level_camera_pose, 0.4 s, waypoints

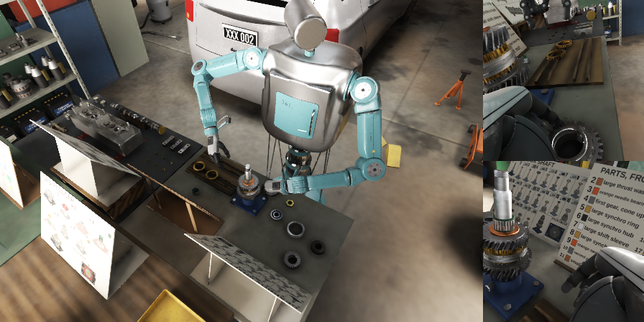R -117 973 891, 47 87 -18, -35 0 -94, 41, tips 15 8 124, 15 85 125, 7 44 74. L 99 1086 814, 3 89 46, 100 0 -6, 44, tips 15 -9 125, 14 -92 127, 6 -43 66. Base. Camera 1105, -3 74 68, 100 4 0
R471743473547587482465500406041t500500500i500500500m500500500 L525772454503589546600500494044t500500500i500500500m500500500 B500500500

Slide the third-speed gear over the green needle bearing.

L525770454503589546600500494029t503458490i503541495m500499497
